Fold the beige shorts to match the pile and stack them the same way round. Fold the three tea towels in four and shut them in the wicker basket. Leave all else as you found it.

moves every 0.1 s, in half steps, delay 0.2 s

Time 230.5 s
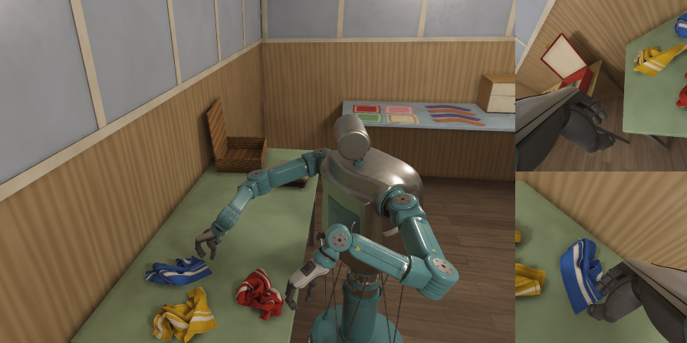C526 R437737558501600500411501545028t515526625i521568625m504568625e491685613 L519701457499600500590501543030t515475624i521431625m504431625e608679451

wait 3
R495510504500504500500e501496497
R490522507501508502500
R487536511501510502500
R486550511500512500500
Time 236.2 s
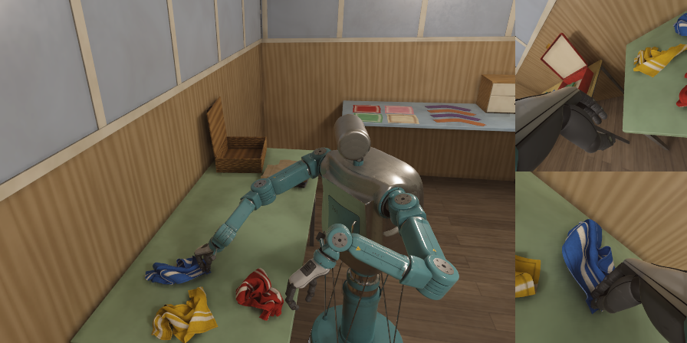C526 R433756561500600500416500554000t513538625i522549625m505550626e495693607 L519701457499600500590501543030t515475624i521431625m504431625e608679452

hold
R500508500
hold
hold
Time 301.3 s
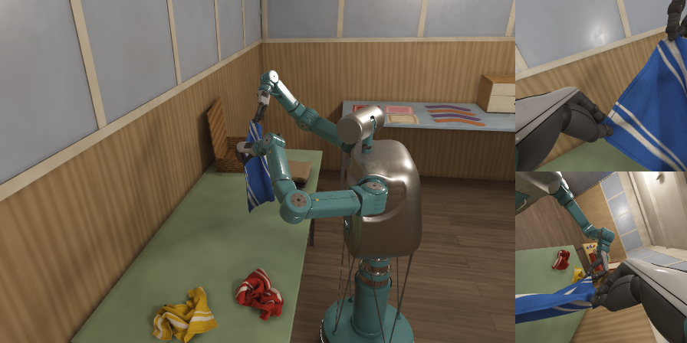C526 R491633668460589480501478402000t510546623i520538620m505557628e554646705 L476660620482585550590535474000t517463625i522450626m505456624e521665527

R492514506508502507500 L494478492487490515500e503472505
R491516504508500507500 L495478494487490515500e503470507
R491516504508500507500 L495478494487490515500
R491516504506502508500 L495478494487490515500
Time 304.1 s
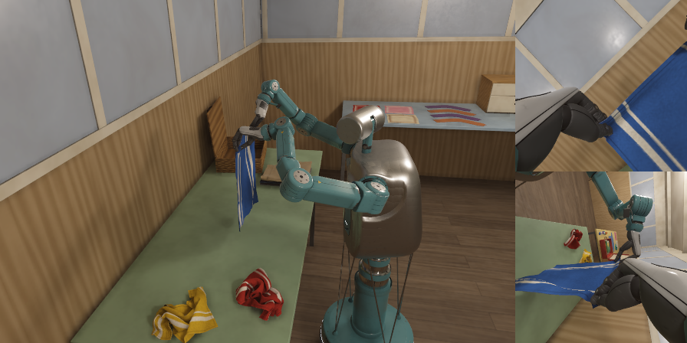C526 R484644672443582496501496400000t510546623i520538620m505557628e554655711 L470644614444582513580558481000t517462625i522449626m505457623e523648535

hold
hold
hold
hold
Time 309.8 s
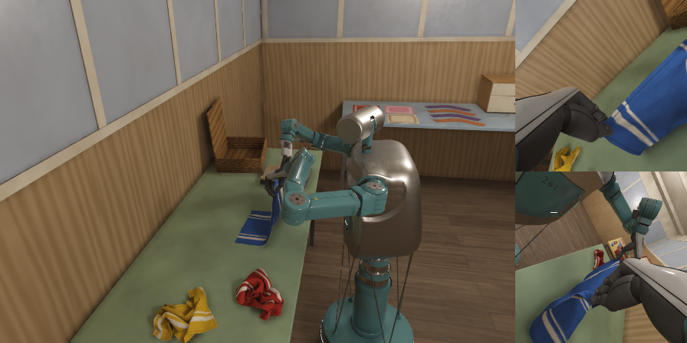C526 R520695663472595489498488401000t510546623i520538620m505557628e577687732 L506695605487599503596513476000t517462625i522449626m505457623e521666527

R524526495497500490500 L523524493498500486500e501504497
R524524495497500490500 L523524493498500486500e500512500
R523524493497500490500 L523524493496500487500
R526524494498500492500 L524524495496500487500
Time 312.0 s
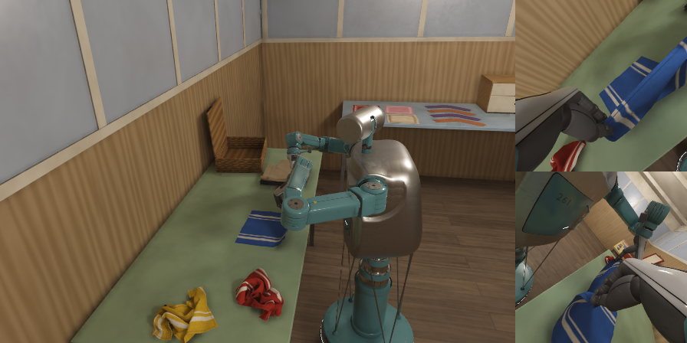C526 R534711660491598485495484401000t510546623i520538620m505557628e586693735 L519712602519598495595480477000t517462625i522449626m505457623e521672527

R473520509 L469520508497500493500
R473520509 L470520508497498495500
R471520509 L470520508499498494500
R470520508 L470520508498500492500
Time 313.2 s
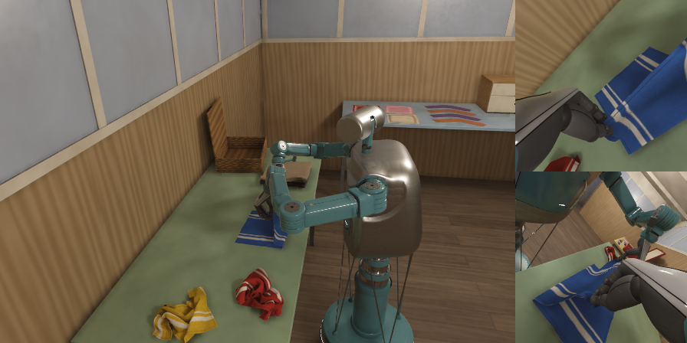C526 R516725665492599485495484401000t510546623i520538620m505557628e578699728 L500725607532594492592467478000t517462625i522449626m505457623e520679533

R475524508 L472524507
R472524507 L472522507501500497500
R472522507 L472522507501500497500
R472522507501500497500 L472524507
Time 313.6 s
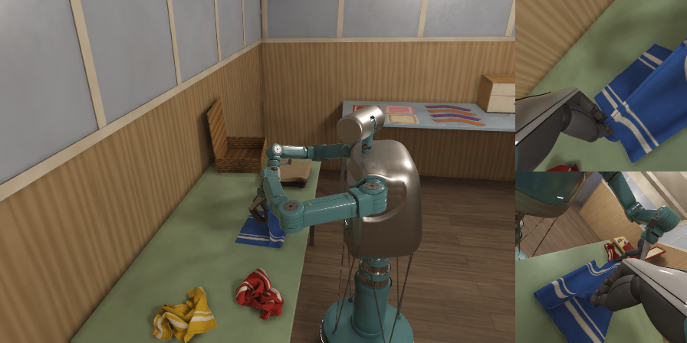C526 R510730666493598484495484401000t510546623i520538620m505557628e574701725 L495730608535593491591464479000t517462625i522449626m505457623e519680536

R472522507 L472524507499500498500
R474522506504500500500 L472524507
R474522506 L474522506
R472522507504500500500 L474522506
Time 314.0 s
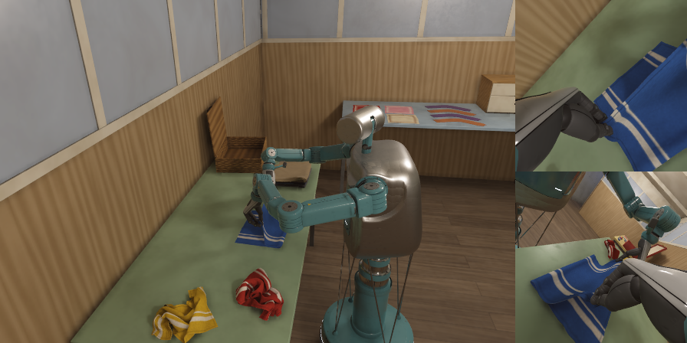C526 R504735668495599484495484401000t510546623i520538620m505557628e570702721 L489735610536593491590462479000t517462625i522449626m505457623e519682540

R472524507504502500500 L472524507
R472524507504502500500 L471524505
R472522507504500500500 L472522507
R472522507504500500500 L472522507
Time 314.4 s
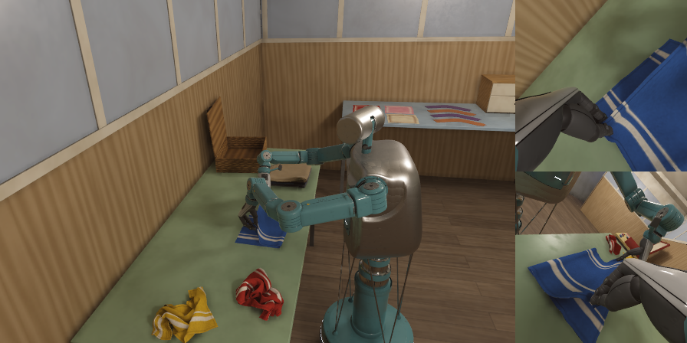C526 R498740669494599487495487401000t510546623i520538620m505557628e566702718 L483740611537593491590462479000t517462625i522449626m505457623e519685544

R472524507506500499500 L472524507
R474522506506500499500 L474522506
R478516504 L478518506
R485512505503500501500 L484512503
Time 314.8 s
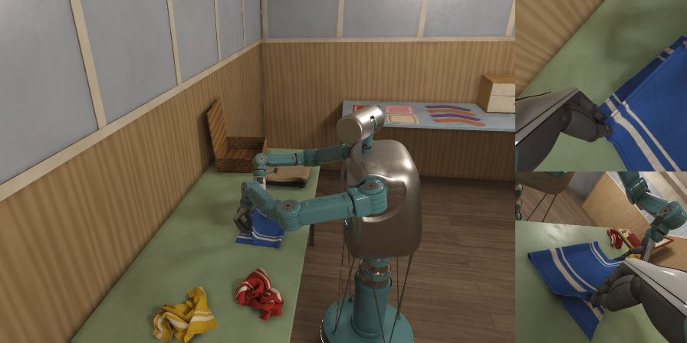C526 R492745671495599491495490401000t510546623i520538620m505557628e561702713 L477745612537593491590462479000t517462625i522449626m505457623e519687549

R493508503 L492506502
hold
hold
hold
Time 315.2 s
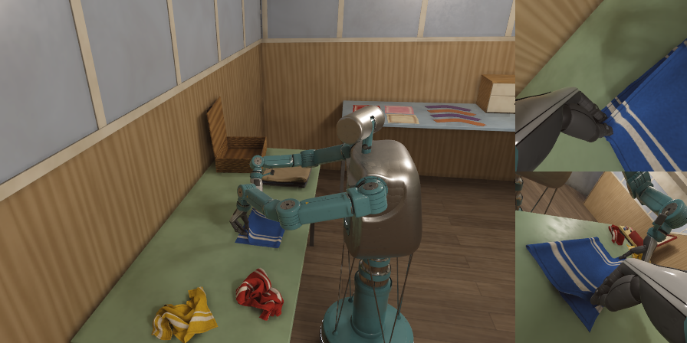C526 R489748671495600492495492400000t510546623i520538620m505557628e558702709 L473748613537593491590462479000t517462625i522449626m505457623e519688552

R500504500503502501500 L497504499
R498508501504502500500 L494508501
R496514502505500497500 L490514503
R496516500505500497500 L487516504
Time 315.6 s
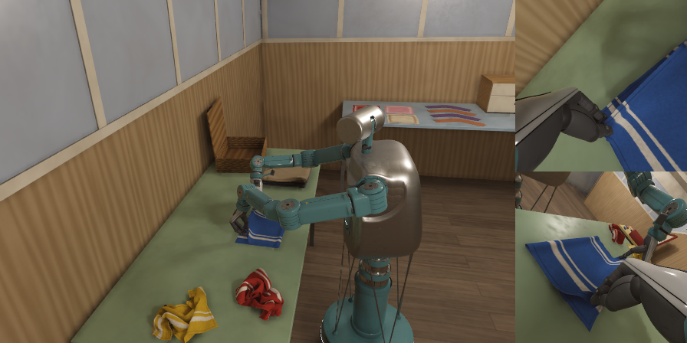C526 R489748671494600494494493400000t510546623i520538620m505557628e558702709 L473748613536593491590462479000t517462625i522449626m505457623e519688552

R496518500506502499500 L487518504
R496518502508502498500 L487516504
R498514501506500499500 L488512503
R498510501504500500500 L492508502
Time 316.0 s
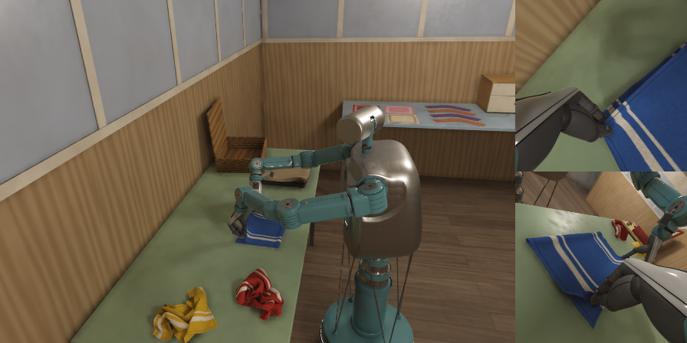C526 R488752672496600498494498400000t510547623i520538620m505557628e557702708 L470752614537593491590462479000t517462625i522449626m505457623e520689555

R498506501 L496506502
hold
L499500498
hold
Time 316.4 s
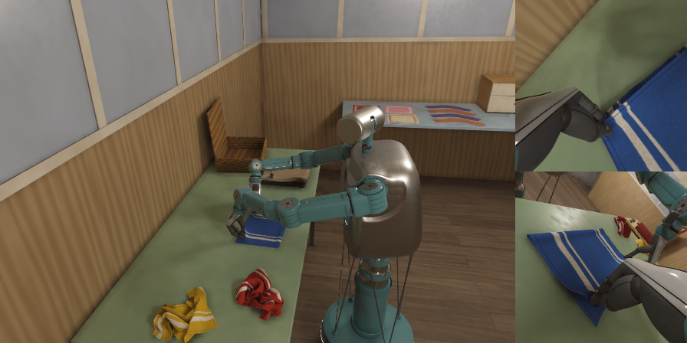C526 R487754672496600501494501400000t510547623i520538620m505557628e557702706 L469753615537593491590462479000t517462625i522449626m505457623e520690558

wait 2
Rt509529484i499492495m500481490 Lt503464481i496525487m500506496
Rt507508495i501509502m499494494 Lt500483492i499505497m499493500
Rt505484501i502526505m498509497 L500498500502500499500t498506498i499488500m499481502
Rt505475502i502529505m497514497 Lt498515499i499482500m499477502
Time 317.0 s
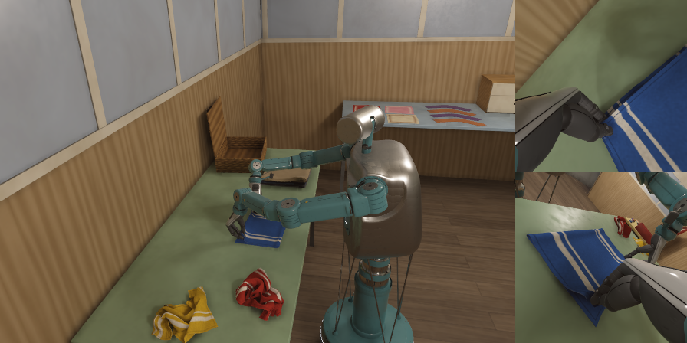C526 R487754672496600501494500400000t510547623i520538620m506558629e557702706 L469753615536593491590462479000t517462625i522449626m505457623e520690558

Rt506469503i501525504m499514497 Lt497520500i499478499m499479501
Rt503480502i500517502m500509500 Lt499514501i500487499m500486500
Rt500493500m500503500 Lt500505500i500496499m500494500
Rt499500500
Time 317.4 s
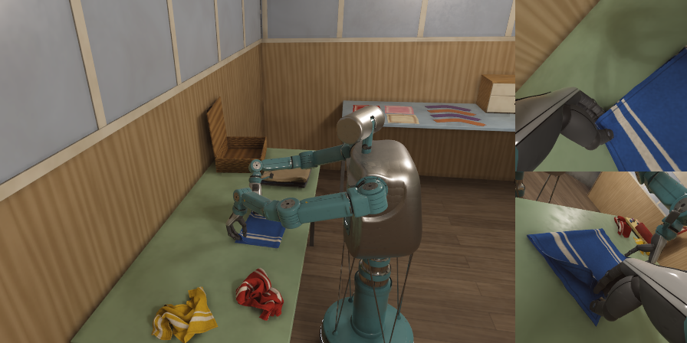C526 R487754672496600501494501400025t515527624i522564625m504570625e557702706 L469753614537593492590462478023t515472624i521433626m504435625e520690558

Rm500499500 Lt500499500
Rt500501500
hold
L498500501
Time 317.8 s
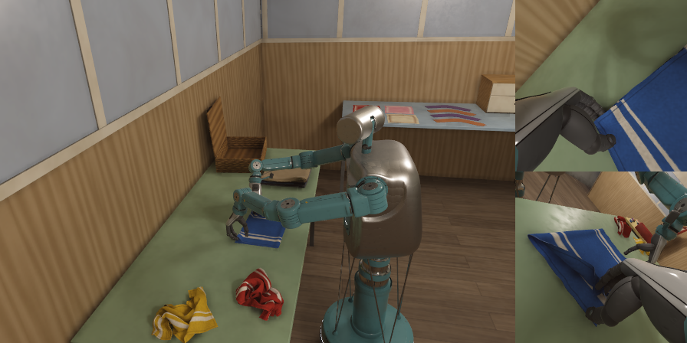C526 R487754672496600501494501400037t515521624i521571626m504573625e557702706 L469753615537593492590462478033t515477624i521429625m504429625e520690558

L498498501
Ri500501500
R500500500501500497500 L500496500
hold
L497498499
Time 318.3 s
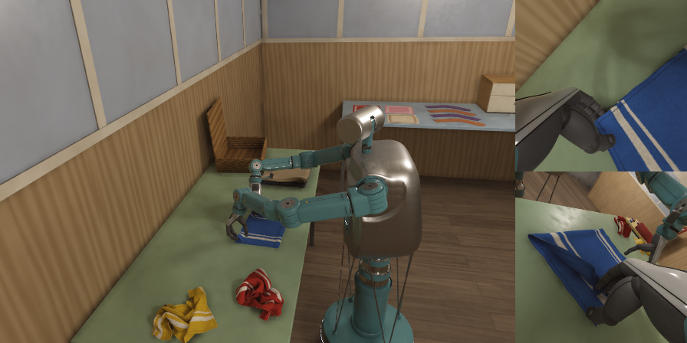C526 R487754672496600501494501400036t515521624i521572626m504573625e557702706 L469753615537593492590462478033t515477624i521429625m504429625e520690558

R501500502
L500498500
hold
L500500500
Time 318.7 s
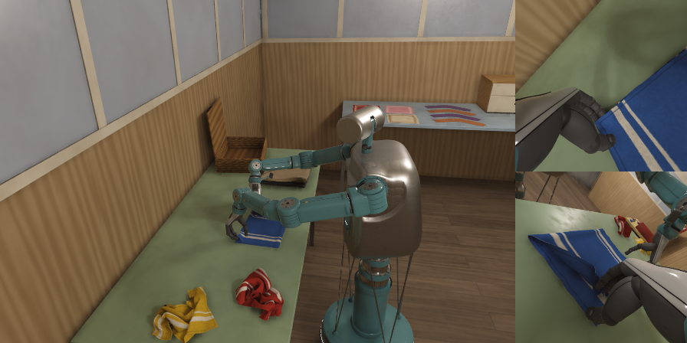C526 R487754672497600501494501400037t515521624i521572626m504573625e556702706 L468752615537593492590462478033t515477624i521429625m504429625e520690558

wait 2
R501492502 L495496503502500504500
R501484502 L490490503502500508500
R500476504498498501500 L487480502502500513500
R501472506 L488476503503500516500e494484478
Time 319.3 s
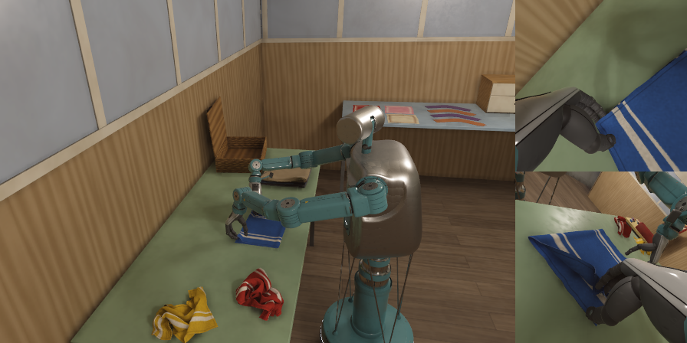C526 R488753672497600501494501400037t515521624i521572626m504573625e556702706 L468752615535593492591464478033t515477624i521429625m504429625e520690558

R502468504e502482514 L492470502505500520500
R502468504 L498468496506498522500
R502466504 L503466496506498522500
R502468504 L503466496505500520500
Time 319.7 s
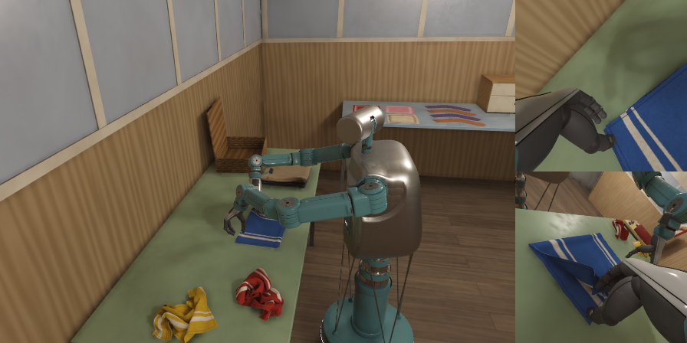C526 R488746673497600500495500400037t515521624i521572626m504573625e556699708 L465746615523597495595477478033t515477624i521429625m504429625e519687553

R500468504 L503466496505502520500
R499470503m501499500 L503468496505500520500
R501474502 L503474496503500516500
R501480502 L501480497503500512500
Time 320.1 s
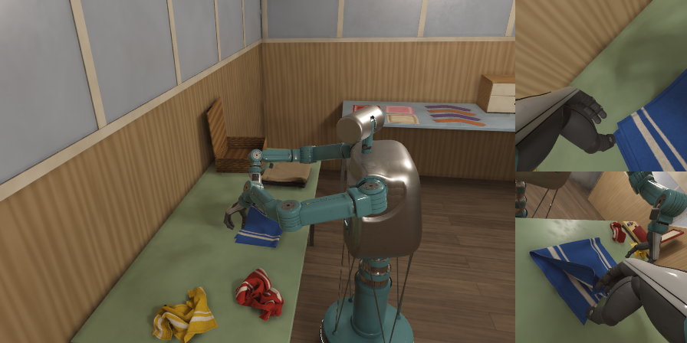C526 R488740674497600500495500400037t515521624i521572626m504573625e556696710 L465739615507600499597492477033t515477624i521429625m504429625e519685545

hold
L500498500501500502500
R500500500m499500500
hold
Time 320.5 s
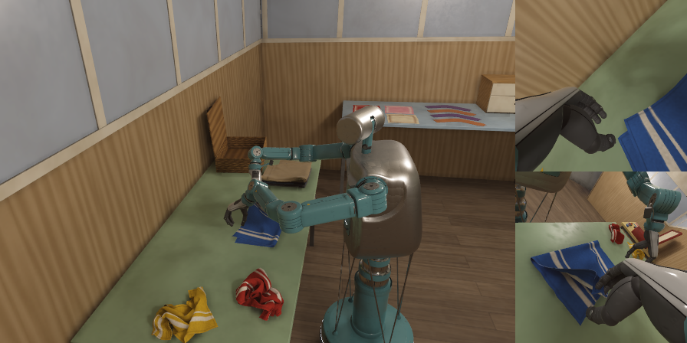C526 R488736674497600500495500400036t515521624i521572626m505572625e556695711 L465736614500600501597500477033t515477624i521429625m504429625e519684541

L500500500
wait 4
R502500499 L502500499 B501500500
R505500497 L506500495 B503500499
R510500493 L511502490500498500500 B506500498
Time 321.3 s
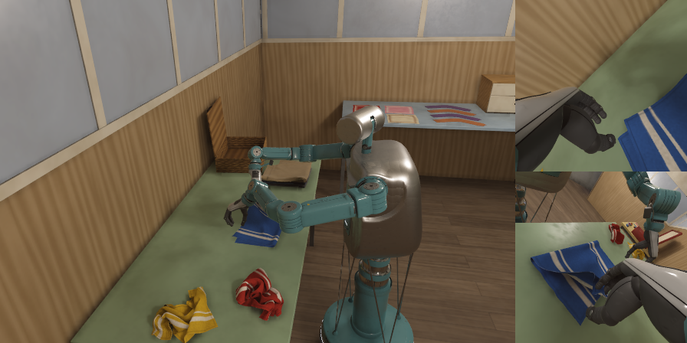C526 R488736674497600500495500400036t515521624i521572626m504573625e556694711 L465736614500600501597500477033t515477624i521429625m504429625e519684541

R513502489 L516502488 B509500496
R516500488500498500500 L520500486 B511499495
R520500486 L524500484500498500500 B512499495
R524500484500498500500 L527500483 B513499495
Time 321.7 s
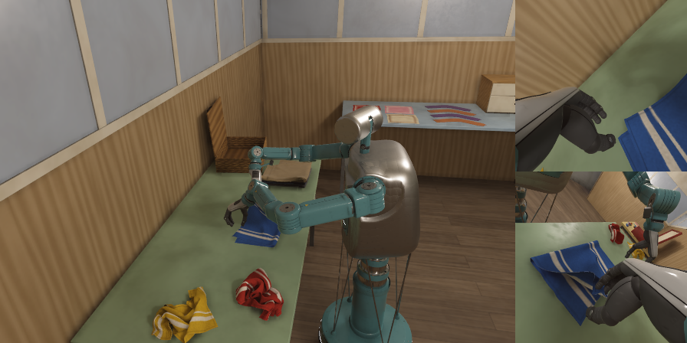C526 R488736674497600501494500400037t515521624i521572626m504573625e556695713 L465736614500600501597500477033t515477624i521429625m504429625e516684540

R523500482500496500500 L529500482499498498500 B514500495
R523500482 L528500480499496498500e505494478 B514500494
R523502482500498500500 L526500481e505494478 B514499494
R522500485 L525498483e503496479 B513499495
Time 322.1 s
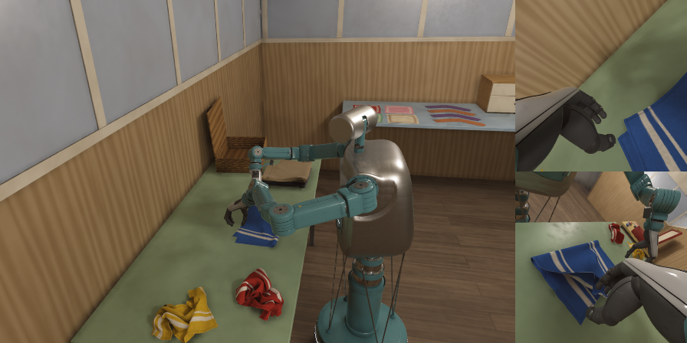C526 R488736674496600501494501400037t515521624i521572626m504573625e554697718 L465736614500600500597500477033t515477624i521429625m504429625e511685538

R518500487500498500500 L523502487500498500500 B511499496
R514500489 L518500487 B509500496
R514500491 L514500489 B507500497
R508500494 L510500493 B505500498
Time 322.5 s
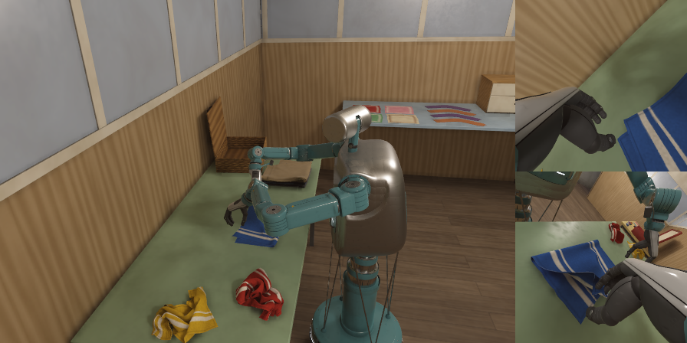C526 R488736675496600501494501400037t515521624i521572626m504573625e553699722 L465736615500600501597500477033t515477624i521429625m504429625e505684536

R503500496
hold
hold
hold
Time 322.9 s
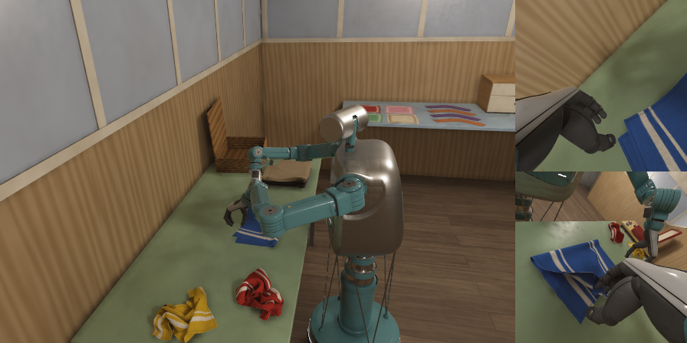C526 R488736675496600501494501400037t515521624i521572626m504573625e553699724 L465736615500600501597500477033t515477624i521429625m504429625e502684536

L500500500
hold
hold
L499502503500506500500t500499500m500502500
L498504505500514500500t500497500m500501500
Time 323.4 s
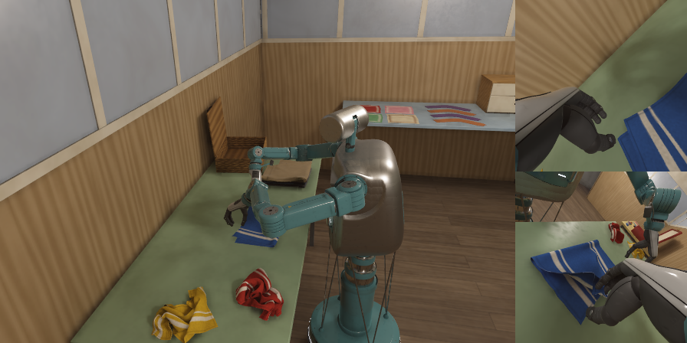C526 R488736674496600501494501400037t515521624i521572626m504573625e553699723 L465736615500600501597500477033t515477624i521429625m504429625e502684536

L498506505500524500500t501486497i500508499m500504499
L497506508500530500500t500499500i500503500m500501500
L498506510500532500500t501490498i500506499m500504499
L496508511500534500500t500506502i500498501m500499501
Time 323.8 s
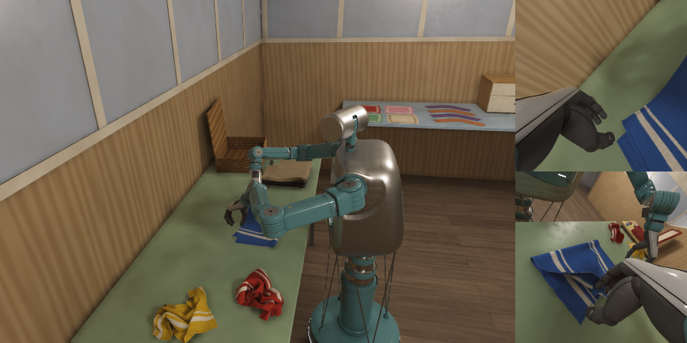C526 R488736674496600501494501400037t515521624i521572626m504573625e553699723 L465737616500600500593500464023t515470623i521433624m504432625e503684535

L496508511500534500500
L497508508500532500500
L498506510500532500500
L496506511500534500500
